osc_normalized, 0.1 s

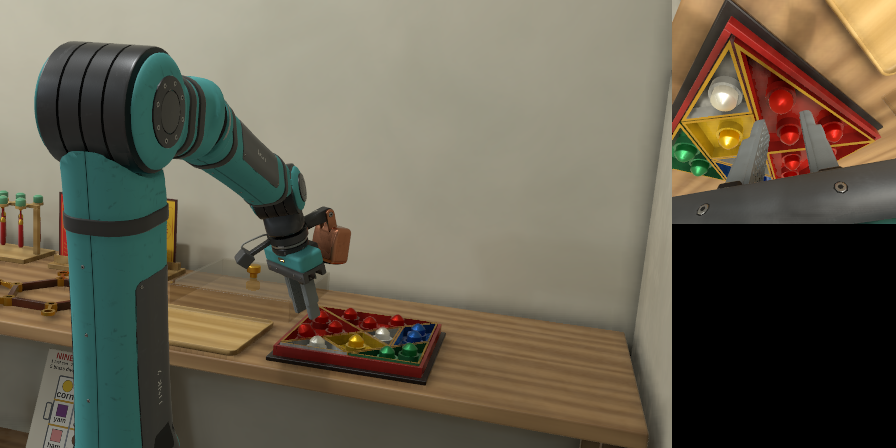R 560 124 74, 32 -11 -94, 32 95 0, 31. Camera -536 -620 468, 83 53 -18, 54 -84 7

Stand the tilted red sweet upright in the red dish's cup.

[0.005, 0.002, -0.038, 0.000, 0.000, 0.000, 0.43]
